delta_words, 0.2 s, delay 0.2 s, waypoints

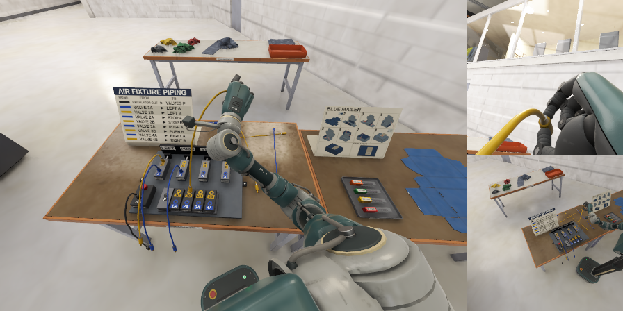R -1 260 490, 0 33 94, 36 -88 31, 2, tips 16 34 107, 19 59 109, 6 43 66, -10 40 60, -20 37 55. Base. Head -23 50. Camera 1562, 0 77 63, 100 0 0

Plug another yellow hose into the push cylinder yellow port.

R left 80 up 10 near 40 ccw 11 tipleft 2 close 2t504523485i505477482m500500500r501500501l501500500 B500499500 E500499
